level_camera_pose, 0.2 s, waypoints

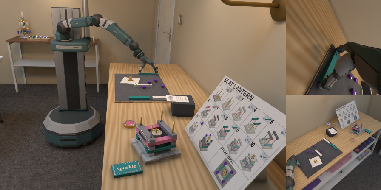R 66 526 1674, 3 94 -33, 100 -2 4, 96, tips 16 -19 119, 21 114 120, 4 111 122. Base. Camera 545, 2 39 92, 100 -5 0
R517632668503594467600498504096t500500500i500500500m500500500 B500500500

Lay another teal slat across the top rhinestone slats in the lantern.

Rt499506502i500491503m500495501
